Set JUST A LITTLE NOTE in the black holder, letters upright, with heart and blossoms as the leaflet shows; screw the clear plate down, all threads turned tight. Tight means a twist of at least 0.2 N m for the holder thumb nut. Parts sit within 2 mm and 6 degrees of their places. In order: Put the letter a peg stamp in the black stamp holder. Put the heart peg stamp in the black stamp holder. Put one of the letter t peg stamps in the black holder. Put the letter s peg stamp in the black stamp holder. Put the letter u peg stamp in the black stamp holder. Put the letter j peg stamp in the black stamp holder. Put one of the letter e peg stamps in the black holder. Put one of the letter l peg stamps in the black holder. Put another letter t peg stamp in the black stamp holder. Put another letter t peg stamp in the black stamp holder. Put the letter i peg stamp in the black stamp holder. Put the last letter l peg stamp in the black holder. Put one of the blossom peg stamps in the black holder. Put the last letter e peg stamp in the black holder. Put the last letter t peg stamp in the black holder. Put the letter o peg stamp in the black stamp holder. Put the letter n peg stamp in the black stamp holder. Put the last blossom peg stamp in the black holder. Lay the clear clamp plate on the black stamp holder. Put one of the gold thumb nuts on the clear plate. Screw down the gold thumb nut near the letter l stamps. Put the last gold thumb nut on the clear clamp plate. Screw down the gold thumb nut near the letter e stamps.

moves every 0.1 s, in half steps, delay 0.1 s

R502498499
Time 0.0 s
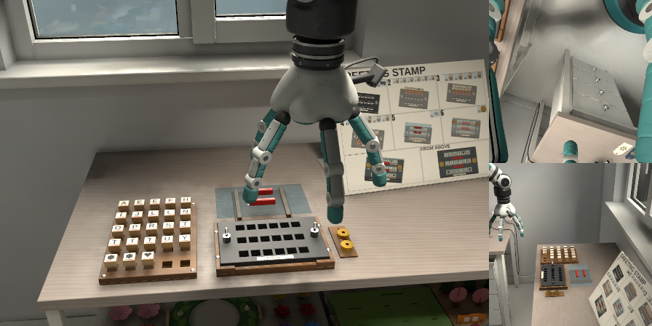C529 R521578383500600500460500408158t500410647i585472647m553573647r447573647l415472647e574454322

B503500500
B510499500
B520497500
B529495500
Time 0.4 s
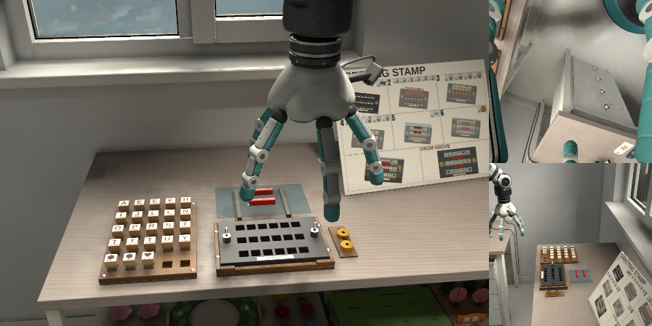C529 R520578383500600500460500408158t500410647i585472647m553573647r447573647l415472647e573454323

B538494500
B544494500
B548493500
B549493501
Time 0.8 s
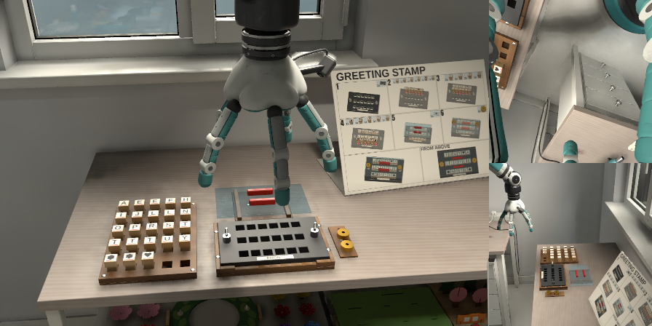C529 R504578394500600500460500408158t500410647i585472647m553573647r447573647l415472647e559454331

B549493501
B548493500
B544494500
B537495500
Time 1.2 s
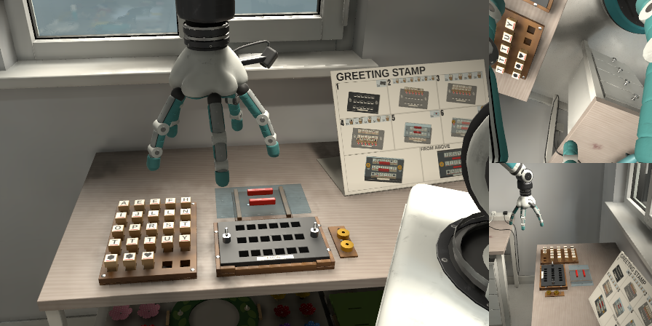C529 R486578405500600500460500408158t500410647i585472647m553573647r447573647l415472647e541454342

B529496500
B520497500
B510498500
hold
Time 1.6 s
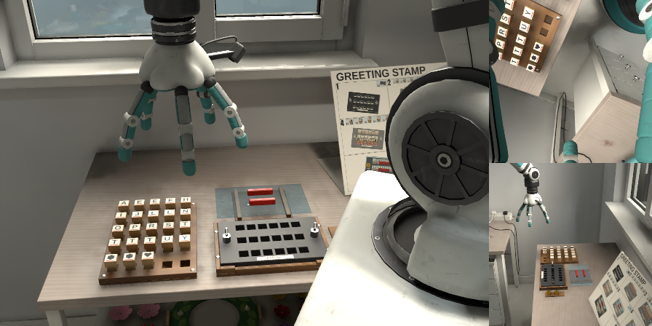C529 R476578411500600500460500408158t500410647i585472647m553573647r447573647l415472647e530454349

hold
hold
hold
hold
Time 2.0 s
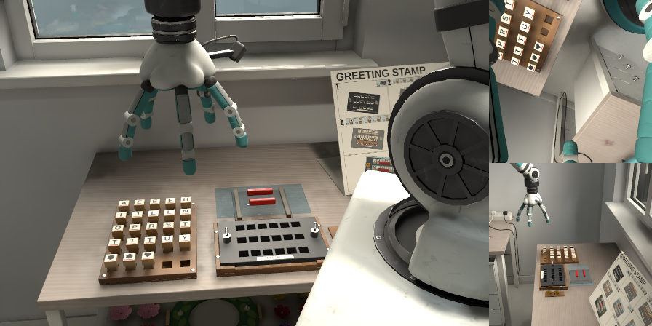C529 R476578411500600500460500408158t500410647i585472647m553573647r447573647l415472647e529454350

hold
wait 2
Ri505498498l495498498
Ri514496493l486496493
Ri518494490l482494490
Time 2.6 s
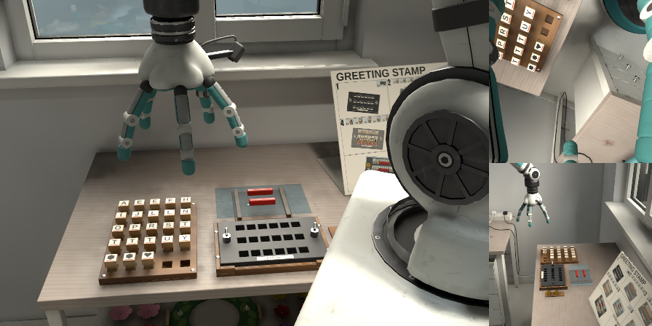C529 R476578411500600500460500408158t500410647i588471646m553573647r447573647l412471646e529454350

Ri520494486l480494486
Ri515495488l485495488
hold
hold
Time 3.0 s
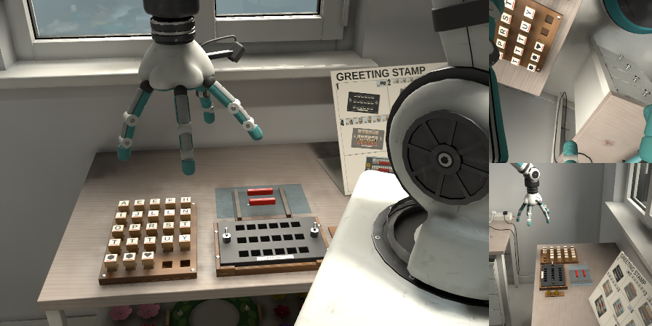C529 R476578411500600500460500408158t500410647i610464632m553573647r447573647l390464632e529454350

hold
R499500503500514500500t500502500m499498500r501498500
R496504506500528500500t500505500m497496500r503496500
R494508510500532500500t500508500m495493500r505493500
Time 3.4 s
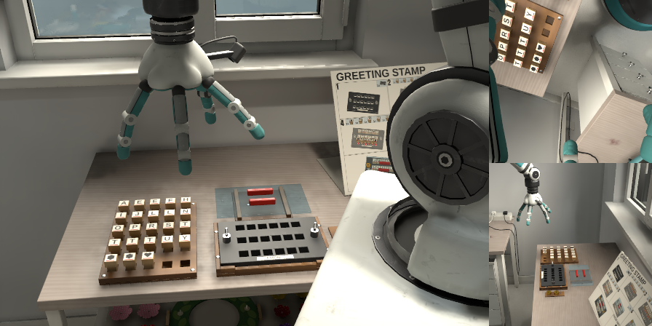C529 R476578411500600500456500410158t500411647i612464629m552572647r448572647l388464629e529454350

R493510512500532500500t500510500m494492500r506492500
R488512517501534502500t500510500m494492500r506492500
R485514520501534502500t500508500m494492500r506492500
R484518523500532500500t500506500m494492500r506492500
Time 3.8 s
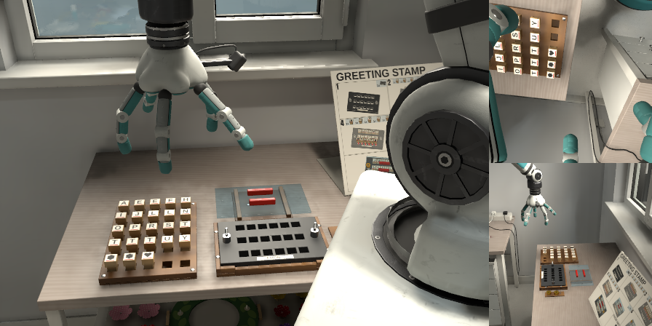C529 R473581415500600500433500426136t500424647i612463629m545561647r455561647l388463629e526455353

R482518526500532500500t500505500m494491500r506491500
R480520527500532500500t500506500m494491500r506491500
R479522530500532500500t500507500m494491500r506491500
R479522530501532502500t500508500m493491500r507491500
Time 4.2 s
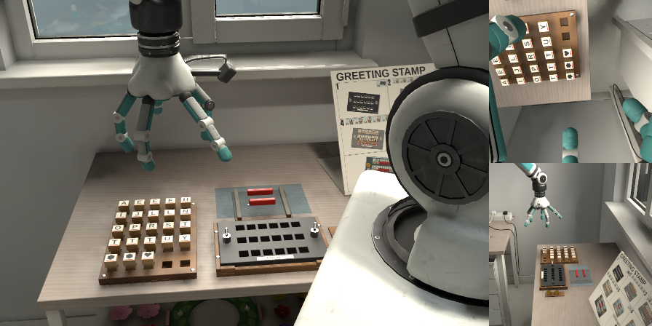C529 R468586420500600500417500444114t500432647i612463629m537551647r463551647l388463629e521459359

R478522528501534502500t500508500m493491500r507491500
R480522527500534500500t500508500m493491500r507491500
R481522529500532500500t500508500m493491500r507491500
R479520530501532502500t500508500m493491500r507491500
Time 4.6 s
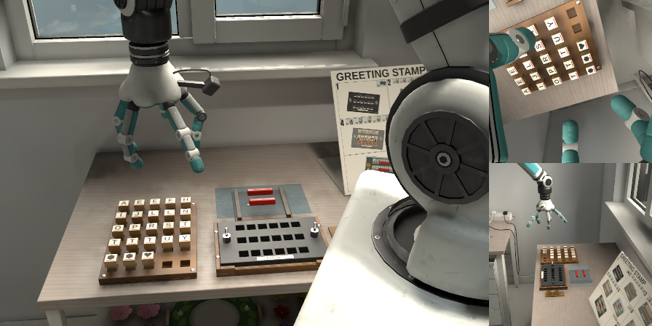C529 R464590426500600500407500464092t500441647i612463629m530542647r470541647l388463629e515464366

R478520528501532502500t500509500m493490500r507490500
R478522528502532499500t500510500m493490500r507490500
R479522530502532499500t500511500m493490500r507490500
R478522528501532502500t500511499m493491499r507491499
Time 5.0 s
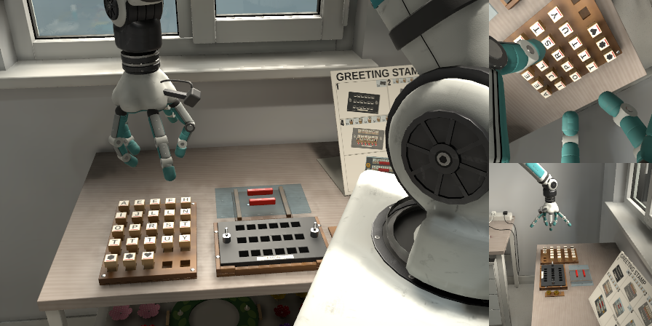C529 R458596434501600500400501491062t500453647i612463629m521529647r479529647l388463629e510469372

R478522528501532502500t500511499m496495499r504495499
R478520528500534500500t500511500m496495500r504495500
R479520530500534500500t500511500
R479522530501532502500t500511500m498497500r502497500
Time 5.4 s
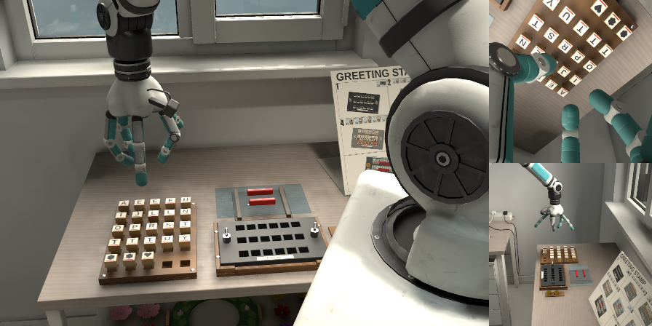C529 R453600439500600500401500514043t500466646i612463629m516522647r484522647l388463629e506476378

R478522528501532502500t500507497i499500501m495493497r505493497l501500501
R478520528501532502500t500501500i501500500m500499500r500499500l499500500
R478522528500532500500t500501501
R480522527502532499500t500506498i498501502m498497498r502497498l502501502
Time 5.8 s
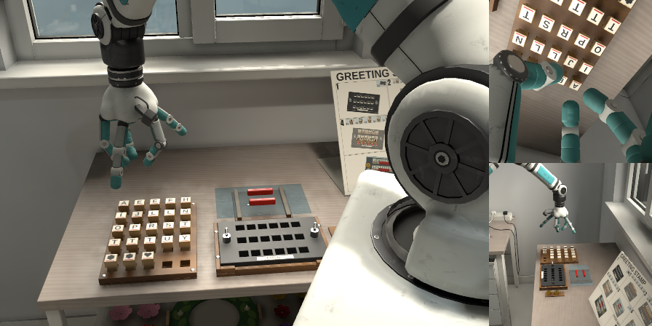C529 R447606447500600499409500541029t500475646i613463629m513517646r487517646l387463629e502483383

R478522528503532501500t500500501i499500500m501501500r499501500l501500500
R478520528501532502500t500499501
R478520528500532500500i502499499l498499499
R480520527500532500500
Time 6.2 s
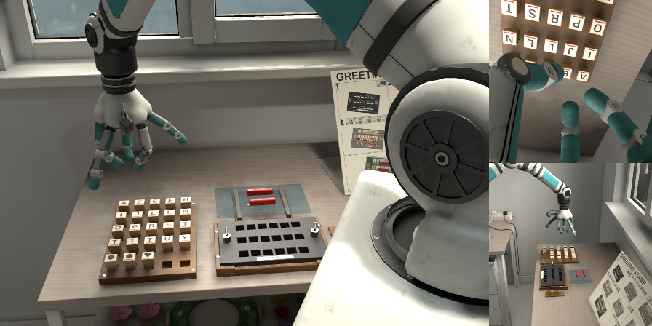C529 R443611452500600500420500559029t500477646i611464630m513518646r487518646l389464630e498492387

R481520525501534502500
R482518524501534502500
R483516521500532500500
R485514520500532500500
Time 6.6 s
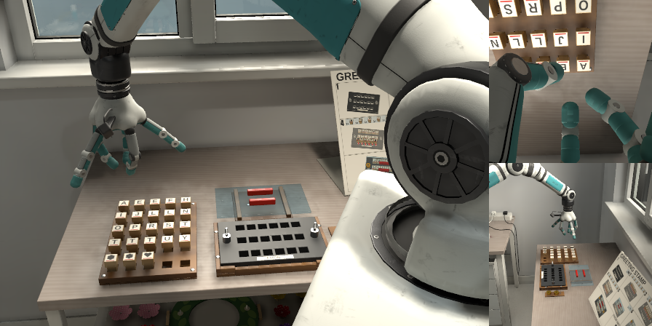C529 R438615458500600500437500578031t500476647i613463629m514519646r486519646l387463629e495501391

R486512518503532501500
R489510514503532501500
R490508511501532502500
R494506510500532500500
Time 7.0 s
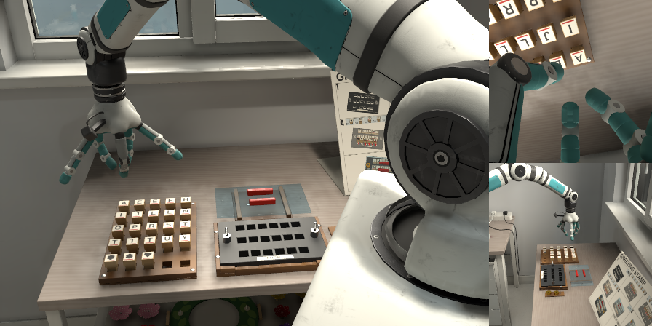C529 R435619463500600500461500592031t500476647i613463629m514519646r486519646l387463629e493508393

R495506509500532500500
R495504504500532500500
R497502504500530500500
R498500501501520502500
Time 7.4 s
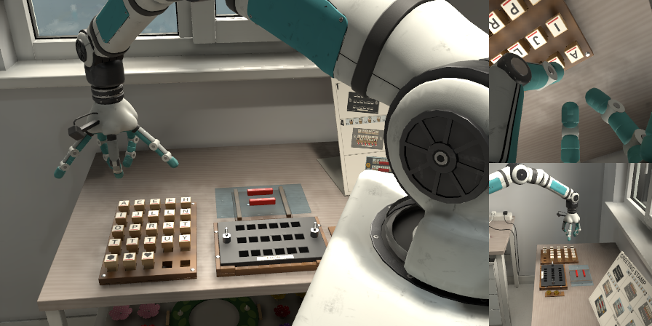C529 R433621465500600500485500599031t500476647i613463629m514519646r486519646l387463629e492512395

hold
hold
hold
hold
R504496498
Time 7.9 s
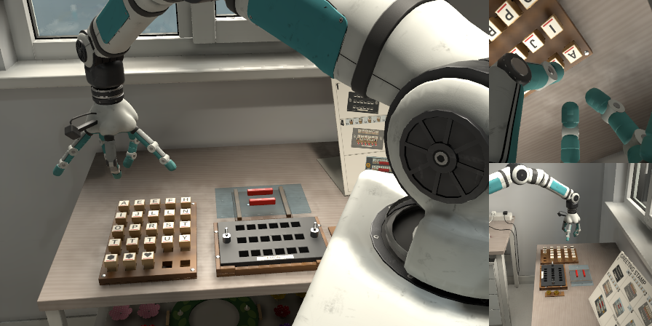C529 R433621465500600500491500600031t500476647i613463629m514519646r486519646l387463629e492512395

hold
R503496496
hold
hold
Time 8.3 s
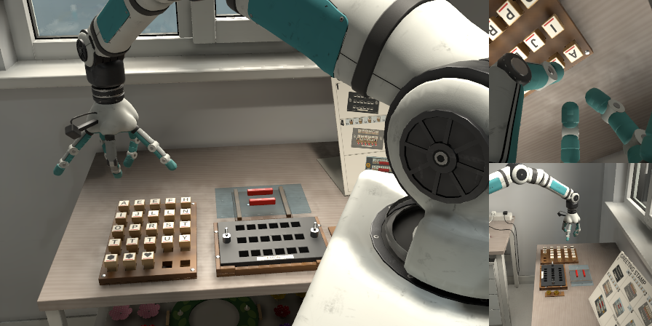C529 R433620465499600500491500600031t500476647i613463629m514519646r486519646l387463629e492512395

hold
R502502499
R502516499e498524501
R502532499e498540501
R501542497e498548501
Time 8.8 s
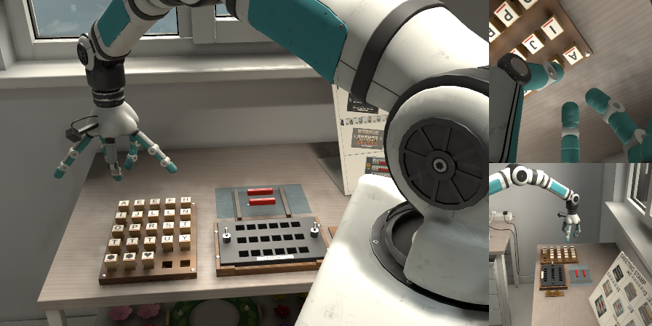C529 R433623465500600500490500600031t500476647i613463629m514519646r486519646l387463629e492513395

R502542499e498546501
R502536499e498544501
R502522499e499532498
R501506497e499512498
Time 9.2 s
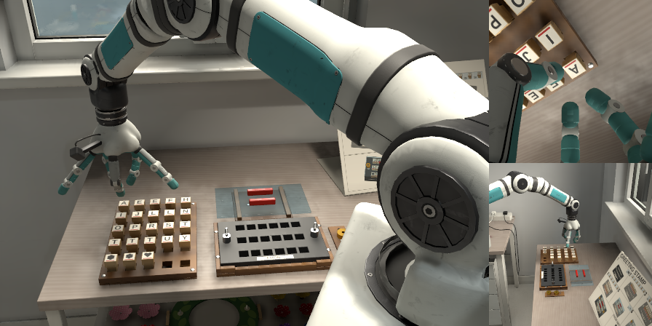C529 R433632465500600500490500600031t500476647i613463629m514519646r486519646l387463629e492523395

hold
hold
hold
hold
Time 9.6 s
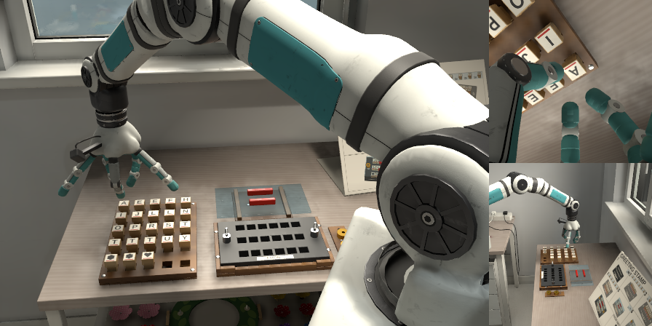C529 R433633465500600500490500600031t500476647i613463629m514519646r486519646l387463629e492524395

R499512503
R498526505
R498538505
R500540504
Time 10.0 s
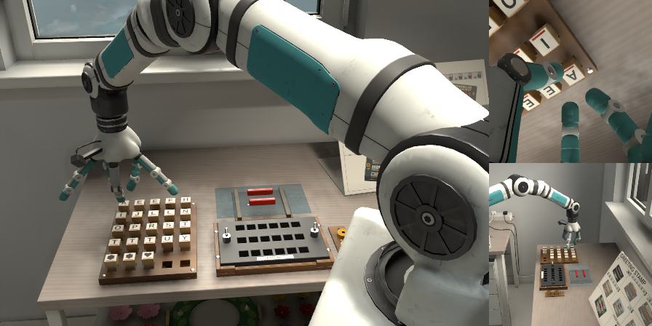C529 R433637466500600500490500600031t500476647i613463629m514519646r486519646l387463629e492527395

R501534502
R502522499
R501510497
hold
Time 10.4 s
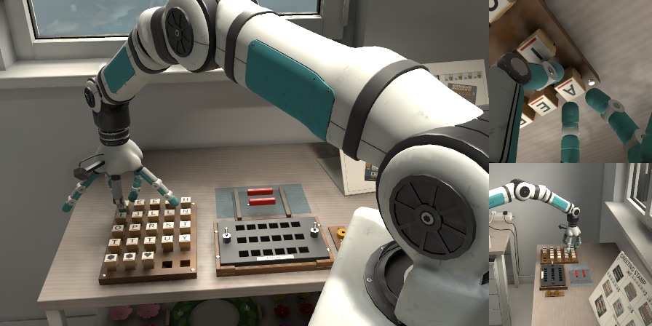C529 R433644466500600500491500600031t500476647i613463629m514519646r486519646l387463629e491533397

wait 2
Rt500504500m498498501r502498501
R502500499t500506500m497497501r503497501
Rt500506500m497496500r503496500
Rt500502499m499498499r501498499
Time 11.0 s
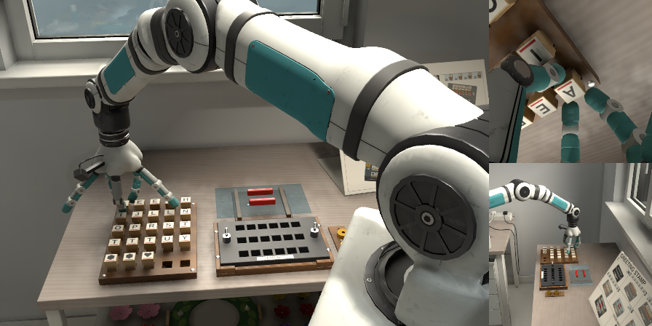C529 R433644466500600500490500600028t500478647i613463629m513518647r487518647l387463629e491534397

Rt500502498i497501503m499498498r502498498l503501503
R501494497i496502504l504502504
R501480497t500504499i495502505m498498499r501498499l505502505
R504460498i496501504m499498500l504501504
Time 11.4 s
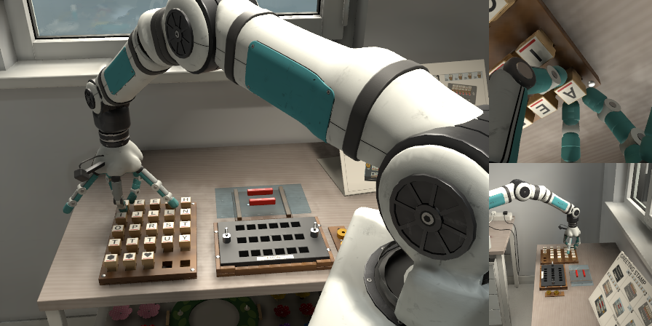C529 R433644466500600500490500600023t500481646i612464630m512516646r489516646l388464630e491533397

R508434498
R518420496499500498500i500500499r501497500l500500499
R550436490
R584466485i500500499r501497499l500500499
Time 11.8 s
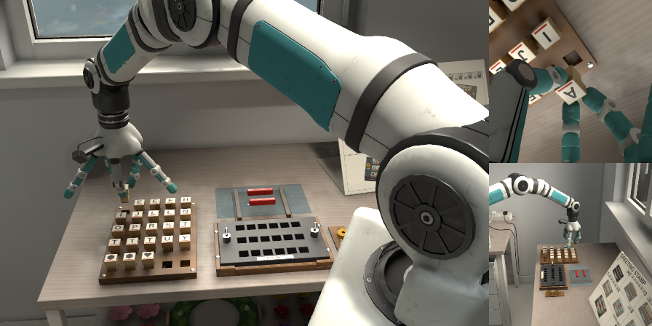C529 R434632466500600500490500600023t500481647i607465635m511516647r489517647l393465635e493524395

R602486483i498501501l501501501
R605494484
R605498484i500500501
R604498482
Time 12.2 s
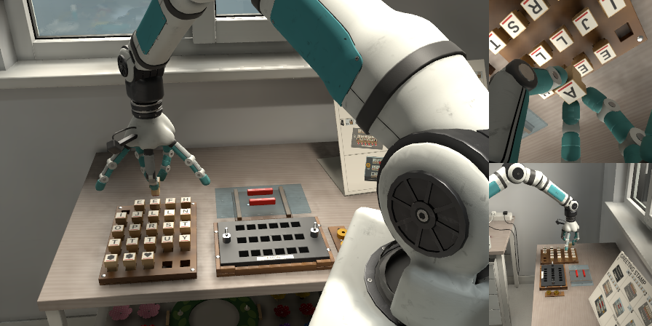C529 R455627463500600500490500600022t500481647i606466634m511516647r489516647l393466634e503507393

R604498482
R604498482
R606498481
R606498481
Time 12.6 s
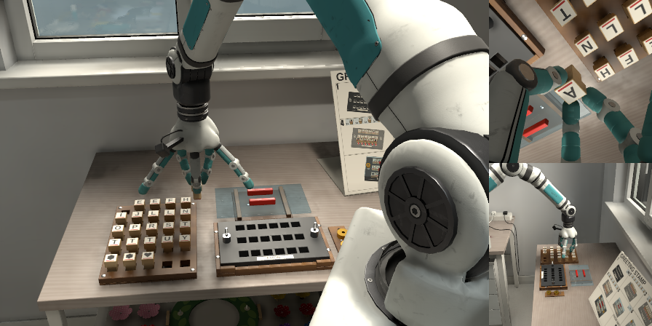C529 R477627459500600500490500600022t500481647i607465635m511516647r489516647l394466635e513497392

R605498484
R605498484m500498499r500497499
R604498482
R604498482
